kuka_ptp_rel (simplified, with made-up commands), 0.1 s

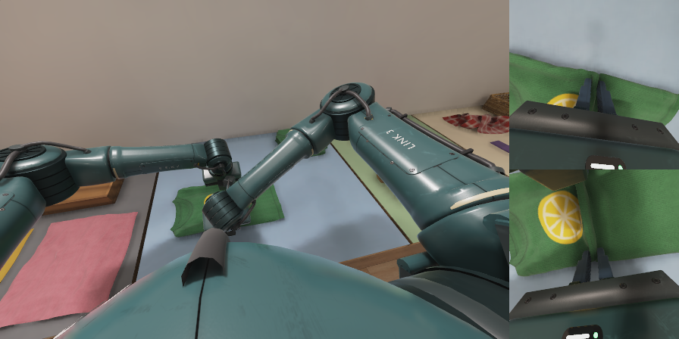R joints 89 7 -117 116 -124 75 -61, 345 11 19, 35 1 -94, 0 -100 -1, 14. L joints 80 15 -102 90 -115 73 83, 481 10 19, 25 0 -97, 1 -100 0, 13. Torso joints 381. Base. Head -12 48. Camera 106 -16 507, 65 -14 -74, -21 -98 0

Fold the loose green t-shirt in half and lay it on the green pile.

R: PTP_REL {A1 0.00, A2 0.06, A3 -0.04, A4 -0.12, A5 -0.04, A6 -0.10, A7 -0.13}
R: GRIP(6.5)
L: PTP_REL {A1 -0.12, A2 -0.04, A3 -0.07, A4 -0.10, A5 -0.13, A6 -0.12, A7 0.02}
L: GRIP(6.9)
